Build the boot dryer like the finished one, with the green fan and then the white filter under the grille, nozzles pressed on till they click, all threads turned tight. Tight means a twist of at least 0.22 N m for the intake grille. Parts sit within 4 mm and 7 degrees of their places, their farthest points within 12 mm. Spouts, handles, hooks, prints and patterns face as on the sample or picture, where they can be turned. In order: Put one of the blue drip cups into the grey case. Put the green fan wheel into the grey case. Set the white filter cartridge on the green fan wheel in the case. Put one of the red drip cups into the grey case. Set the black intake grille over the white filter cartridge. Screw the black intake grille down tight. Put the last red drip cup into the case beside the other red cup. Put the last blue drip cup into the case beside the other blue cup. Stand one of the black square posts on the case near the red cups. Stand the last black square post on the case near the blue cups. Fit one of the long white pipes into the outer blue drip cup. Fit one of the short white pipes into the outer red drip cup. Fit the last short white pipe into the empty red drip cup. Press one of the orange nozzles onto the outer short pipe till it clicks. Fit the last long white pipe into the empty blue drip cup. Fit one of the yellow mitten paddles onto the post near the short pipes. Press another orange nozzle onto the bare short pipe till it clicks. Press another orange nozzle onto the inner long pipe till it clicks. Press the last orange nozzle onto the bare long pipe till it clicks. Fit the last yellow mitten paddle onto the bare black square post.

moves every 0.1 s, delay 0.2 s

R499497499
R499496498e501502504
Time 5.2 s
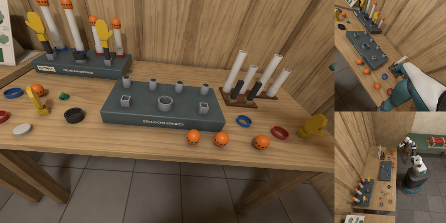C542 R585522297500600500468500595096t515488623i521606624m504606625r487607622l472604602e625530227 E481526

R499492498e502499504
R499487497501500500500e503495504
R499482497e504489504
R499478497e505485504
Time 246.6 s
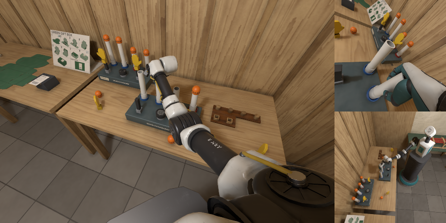C549 R486634417499600503457497590027t515524624i521566626m504567625r487560621l472563609e515600318 E475548

R500487497t500491500i500512500m500511500r500515500l501513500
R500476498t500491500i500513499m500511500r500516500l500514500
R500463498t500495500i500508499m500506500l500513500
R500456498i500502500
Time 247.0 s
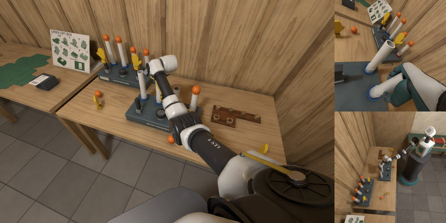C549 R486632415499600502457498590042t515518624i521575626m504575625r487570621l473572610e515600317 E475548

R499454498i500499500l500503500
R499457499
R499464499i500499500
R500470499
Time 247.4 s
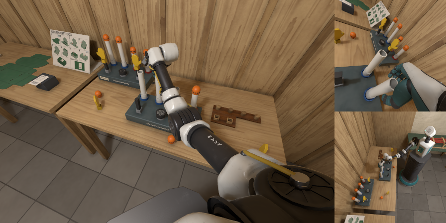C549 R487617416499600502457498590049t515515624i521579625m504579625r487578621l472581610e514595320 E475548

R500481498
hold
hold
hold
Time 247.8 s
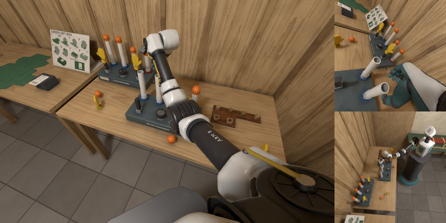C549 R487608416499600502457498590048t515515624i521578625m504579625r487578621l472581610e513591322 E475548

hold
hold
hold
R499499499
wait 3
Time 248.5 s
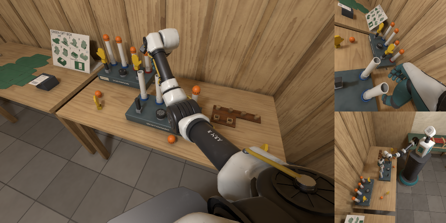C549 R486608416499600502457498590048t515515624i521578625m504579625r487578621l472581610e513591322 E475548

R500498498 B500501499
B503505493
B509514482
B516525469
B523536456
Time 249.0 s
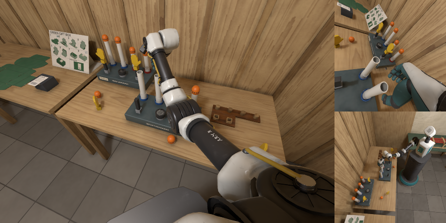C549 R486608416499600502457498590048t515515624i521578625m504579625r487578621l472581610e511591322 E475548

B529544446
B533550437
B536554432
B538556429
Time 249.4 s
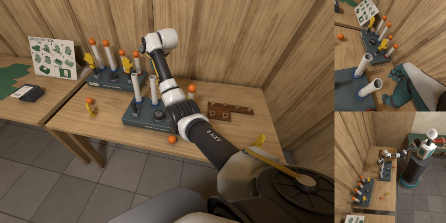C549 R485608416499600502457498590048t515515624i521578625m504579625r487578621l472581610e512591322 E475548

B539556428
B537553431
B534550436
B529544444
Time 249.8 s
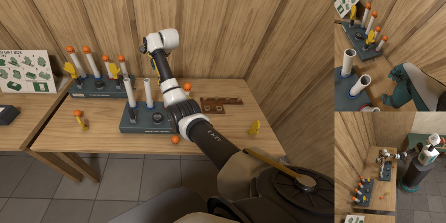C549 R487608416499600502457498590048t515515624i521578625m504579625r487578621l472581610e514591323 E475548

B523535455
B517527466
B510516479
hold
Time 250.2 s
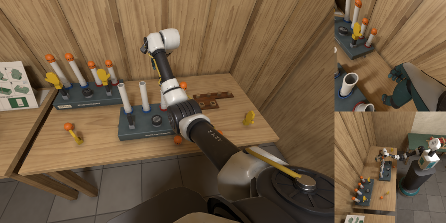C549 R488608416500600502457498590048t515515624i521578625m504579625r487578621l472581610e515591322 E475548

hold
hold
hold
hold
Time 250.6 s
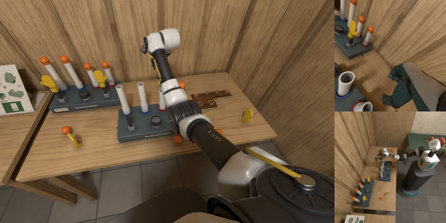C549 R487608415499600502457498590048t515515624i521578625m504579625r487578621l472581610e513591322 E475548

hold
hold
hold
hold
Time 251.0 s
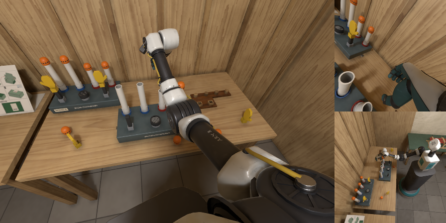C549 R486608416499600502457498590048t515515624i521578625m504579625r487578621l472581610e513591322 E475548

hold
hold
R501495498500501500500t500502500i500498500m500498500r500498500l500499500
R505492497500503500500t500508500i500492500m500492500r500493501l500493500
